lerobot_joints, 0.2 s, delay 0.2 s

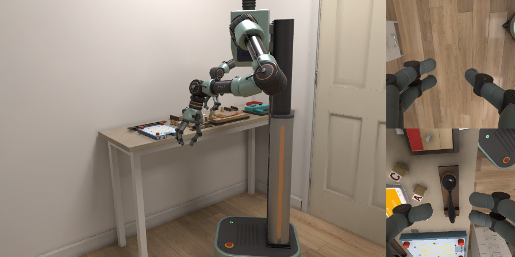R joints -44 67 129 47 -55 -97, 287 -327 104, 18 18 -97, -70 71 0, 40, tips 0 -29 129, 12 28 131, -12 28 131. L joints -37 50 132 23 -77 72, 308 372 113, 26 15 -96, -74 -60 -29, 35, tips 0 27 146, 12 -26 147, -12 -25 146. Torso joints 824. Base. Camera 47 1743 539, 16 -95 -26, -99 -16 -3
{"right_j1.pos": -43.5, "right_j2.pos": 66.9, "right_j3.pos": 129.4, "right_j4.pos": 47.4, "right_j5.pos": -54.5, "right_j6.pos": -96.7, "right_grip.pos": 31, "right_thumb_x.pos": 0.0, "right_thumb_y.pos": -28.7, "right_thumb_z.pos": 129.3, "right_index_x.pos": 11.5, "right_index_y.pos": 27.9, "right_index_z.pos": 130.7, "right_middle_x.pos": -11.5, "right_middle_y.pos": 28.1, "right_middle_z.pos": 130.8, "left_j1.pos": -36.6, "left_j2.pos": 50.1, "left_j3.pos": 132.3, "left_j4.pos": 22.9, "left_j5.pos": -76.5, "left_j6.pos": 72.3, "left_grip.pos": 28, "left_thumb_x.pos": 0.0, "left_thumb_y.pos": 26.6, "left_thumb_z.pos": 145.7, "left_index_x.pos": 11.5, "left_index_y.pos": -25.6, "left_index_z.pos": 146.8, "left_middle_x.pos": -11.5, "left_middle_y.pos": -25.1, "left_middle_z.pos": 146.4, "t1.pos": 823.6, "forward.pos": 0.0, "left.pos": 0.0, "turn_left.pos": 0.0}

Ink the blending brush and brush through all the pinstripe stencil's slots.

{"right_j1.pos": -34.5, "right_j2.pos": 44.5, "right_j3.pos": 122.5, "right_j4.pos": 42.0, "right_j5.pos": -67.1, "right_j6.pos": -114.2, "right_grip.pos": 32, "right_thumb_x.pos": 0.0, "right_thumb_y.pos": -28.5, "right_thumb_z.pos": 129.3, "right_index_x.pos": 11.5, "right_index_y.pos": 27.7, "right_index_z.pos": 130.8, "right_middle_x.pos": -11.5, "right_middle_y.pos": 27.8, "right_middle_z.pos": 130.9, "left_j1.pos": -36.5, "left_j2.pos": 50.1, "left_j3.pos": 132.2, "left_j4.pos": 23.0, "left_j5.pos": -76.5, "left_j6.pos": 72.2, "left_grip.pos": 28, "left_thumb_x.pos": 0.0, "left_thumb_y.pos": 26.6, "left_thumb_z.pos": 145.7, "left_index_x.pos": 11.5, "left_index_y.pos": -25.5, "left_index_z.pos": 146.8, "left_middle_x.pos": -11.5, "left_middle_y.pos": -25.2, "left_middle_z.pos": 146.4, "t1.pos": 823.6, "forward.pos": 0.2, "left.pos": -0.2, "turn_left.pos": 0.0}
